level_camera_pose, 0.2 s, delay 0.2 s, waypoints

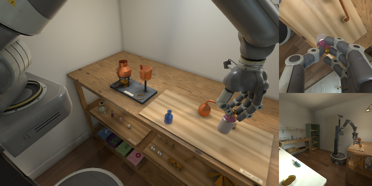R 329 373 387, 11 99 1, 99 -11 8, 9, tips 0 -15 175, 30 6 176, 0 18 179, -30 6 176. Camera 572, -1 60 80, 100 1 0
R582593347511599501599489508009t500500500i500500500m500500500r500500500

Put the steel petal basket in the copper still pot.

R582591347510599501599490508000t500506497i500501500m500492498
